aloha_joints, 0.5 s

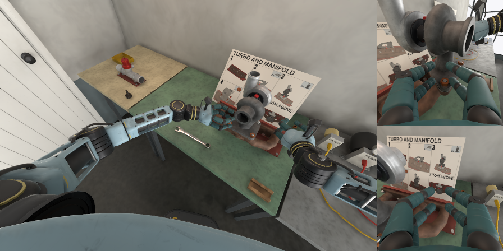R joints 43 80 -75 136 -12 -63 -173, 501 -300 201, 92 -13 -38, -15 -99 0, 18, tips 19 -18 131, 19 17 131, -19 17 131, -19 -17 131. L joints 46 26 -66 78 138 -35 -1, 521 -82 176, 15 -98 -14, -99 -15 0, 18, tips 19 18 131, 19 -17 131, -19 -17 131, -19 26 133. Torso joints 802. Base. Head 11 54. Camera 123 12 633, 57 12 -81, 20 -98 0
[0.800, 0.462, -1.154, 1.368, 2.408, -0.616, -0.011, 0.16, 0.019, 0.018, 0.131, 0.019, -0.017, 0.131, -0.019, -0.017, 0.131, -0.019, 0.026, 0.133, 0.749, 1.397, -1.310, 2.367, -0.203, -1.103, -3.012, 0.16, 0.019, -0.018, 0.131, 0.019, 0.017, 0.131, -0.019, 0.017, 0.131, -0.019, -0.017, 0.131, 0.802, 0.000, 0.000, 0.000, 0.200, 0.943]

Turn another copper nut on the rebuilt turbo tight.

[0.771, 0.543, -1.148, 1.470, 2.403, -0.595, 0.002, 0.17, 0.019, 0.018, 0.131, 0.019, -0.017, 0.131, -0.019, -0.018, 0.131, -0.019, 0.011, 0.129, 0.748, 1.400, -1.310, 2.369, -0.204, -1.102, -3.010, 0.17, 0.019, -0.017, 0.131, 0.019, 0.018, 0.131, -0.019, 0.017, 0.131, -0.019, -0.018, 0.131, 0.802, 0.000, 0.000, 0.001, 0.200, 0.943]
